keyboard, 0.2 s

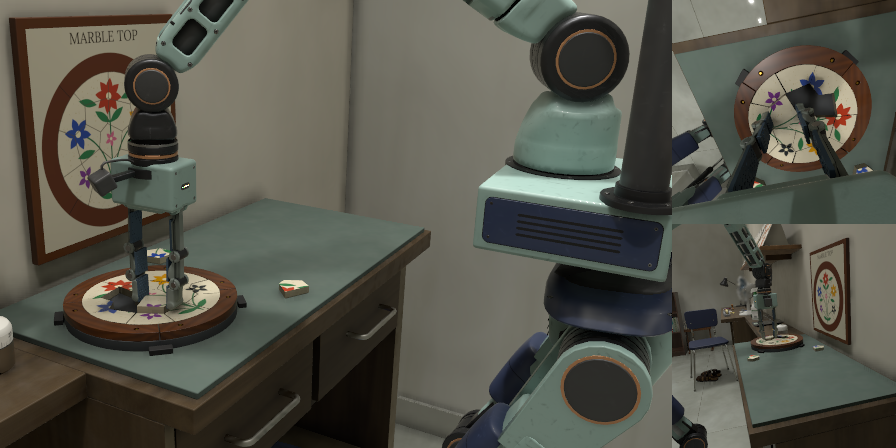R -231 406 942, -1 100 0, -93 -1 37, 42. Base. Camera 468, 1 31 95, 100 -4 0

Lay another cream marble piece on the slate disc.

> f3 q1 x6
